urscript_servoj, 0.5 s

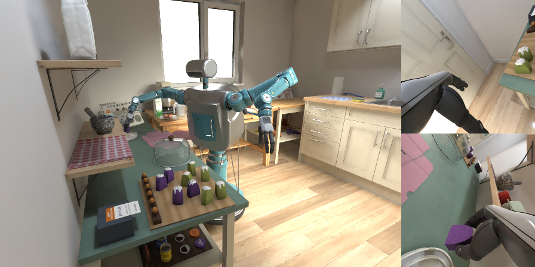R joints 93 112 -91 97 125 -44 -86, 399 -602 136, 30 -28 -91, 70 72 0, 40, tips 14 19 124, 24 74 125, 6 73 125. L joints 58 131 -55 134 71 -50 73, 349 530 210, 0 0 -100, -73 -68 0, 96, tips 15 12 123, 21 -106 124, 4 -106 125. Torso joints 178. Base. Camera 1212 893 556, -72 -63 -30, -65 76 -2
servoj([1.6313, 1.9623, -1.5917, 1.6970, 2.1809, -0.7740, -1.4986]) # right
rq_move(150) # right
set_thumb([0.014, 0.019, 0.124]) # right
set_index([0.024, 0.074, 0.125]) # right
set_middle([0.006, 0.073, 0.125]) # right
servoj([1.0056, 2.2778, -0.9558, 2.3407, 1.2321, -0.8781, 1.2666]) # left
rq_move(0) # left
set_thumb([0.015, 0.012, 0.123]) # left
set_index([0.021, -0.106, 0.124]) # left
set_middle([0.004, -0.106, 0.125]) # left
set_torso([0.178])
set_base([0.000, 0.000, 0.0000])

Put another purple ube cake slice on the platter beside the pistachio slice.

servoj([1.6688, 1.8999, -1.6049, 1.4096, 2.2602, -0.8735, -1.6055]) # right
rq_move(189) # right
set_thumb([0.014, 0.029, 0.122]) # right
set_index([0.023, 0.069, 0.125]) # right
set_middle([0.006, 0.069, 0.124]) # right
set_base([0.000, 0.000, -0.0001])
